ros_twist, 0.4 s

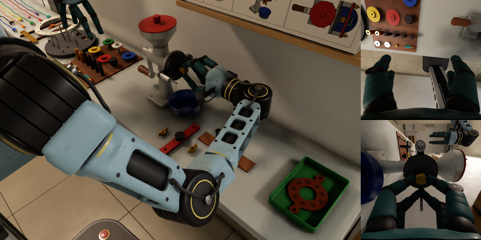R 509 -97 149, 11 99 0, 0 0 100, 16, tips 19 -15 131, 19 16 130, -19 5 131, -19 -6 131. L 417 253 223, 0 0 -100, 0 -100 0, 112, tips 19 66 131, 19 -66 131, -19 -66 131, -19 66 131. Base. Camera -2 -539 595, 52 51 -69, 64 -76 -8

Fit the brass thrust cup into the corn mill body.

right_twist: {linear: {x: 0.003, y: 0.017, z: 0.000}, angular: {x: 0.00, y: 0.00, z: 0.00}}
right_gripper: {position: 0.002}
right_thumb: {thumb_x: 0.000, thumb_y: -0.018, thumb_z: 0.006}
right_index: {index_x: 0.000, index_y: 0.028, index_z: 0.010}
right_middle: {middle_x: 0.000, middle_y: 0.031, middle_z: 0.015}
right_ring: {ring_x: 0.000, ring_y: -0.030, ring_z: 0.014}
left_twist: {linear: {x: 0.000, y: 0.000, z: 0.000}, angular: {x: 0.00, y: 0.00, z: 0.00}}
left_gripper: {position: 0.112}
left_thumb: {thumb_x: 0.000, thumb_y: 0.000, thumb_z: 0.000}
left_index: {index_x: 0.000, index_y: 0.000, index_z: 0.000}
left_middle: {middle_x: 0.000, middle_y: 0.000, middle_z: 0.000}
left_ring: {ring_x: 0.000, ring_y: 0.000, ring_z: 0.000}
cmd_vel: {linear: {x: 0.000, y: 0.000}, angular: {z: 0.000}}
